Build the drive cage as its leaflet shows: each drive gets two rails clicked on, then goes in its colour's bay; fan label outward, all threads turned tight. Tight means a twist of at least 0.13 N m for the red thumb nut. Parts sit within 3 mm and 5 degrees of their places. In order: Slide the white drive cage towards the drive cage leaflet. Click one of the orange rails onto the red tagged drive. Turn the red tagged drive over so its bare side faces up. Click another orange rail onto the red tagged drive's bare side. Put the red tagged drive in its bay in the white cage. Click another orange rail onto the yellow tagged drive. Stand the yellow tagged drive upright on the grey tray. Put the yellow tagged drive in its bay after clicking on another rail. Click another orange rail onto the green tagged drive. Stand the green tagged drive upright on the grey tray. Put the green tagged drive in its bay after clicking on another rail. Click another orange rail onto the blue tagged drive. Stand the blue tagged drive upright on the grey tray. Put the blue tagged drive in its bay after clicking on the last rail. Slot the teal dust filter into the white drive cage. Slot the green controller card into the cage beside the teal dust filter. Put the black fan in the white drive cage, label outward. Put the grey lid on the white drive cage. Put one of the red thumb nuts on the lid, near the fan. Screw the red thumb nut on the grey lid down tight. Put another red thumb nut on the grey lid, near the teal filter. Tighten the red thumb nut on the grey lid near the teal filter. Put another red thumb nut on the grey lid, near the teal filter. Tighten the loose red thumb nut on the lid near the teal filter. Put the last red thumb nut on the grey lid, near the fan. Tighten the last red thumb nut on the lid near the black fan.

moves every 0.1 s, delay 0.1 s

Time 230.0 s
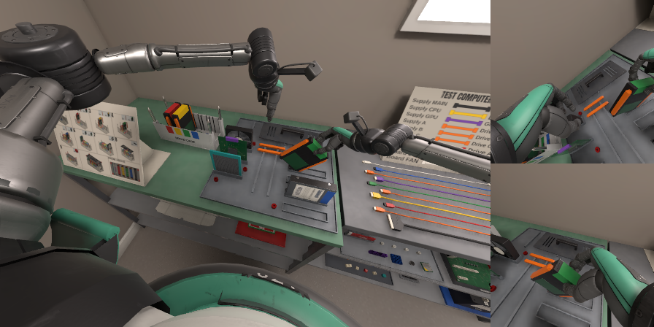C549 R565598358451586515529500596020t516529624i523565625m507564624r490543556l478541551e619538251 L522569366500600499464500407009t515470624i515437625m506456574r490460566l479461559e430520321 E517549

R475486507495500482500e482489529 L476456503500510500500e477488489
R482482505496500482500e482485527 L477457503501510500500
R489479502495500482500e484482522 L481466501501508500500
R495474501495500483500e484480520 L487476500500505500500
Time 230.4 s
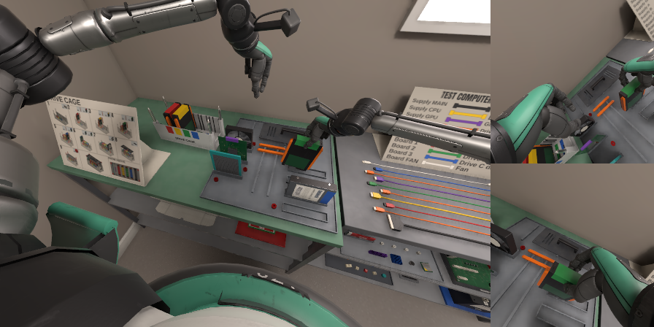C549 R556593361475597508529500596020t515529624i523564625m507565625r490543556l478541551e611533263 L512550368500600501450501413009t515470624i515437625m506456574r490460566l479461559e420515317 E517549

R498468501495500483500e486477515 L494487500
R499463500496500485500e487476512
R499453501497500490500e491476507
R500447500498499495500e496476501
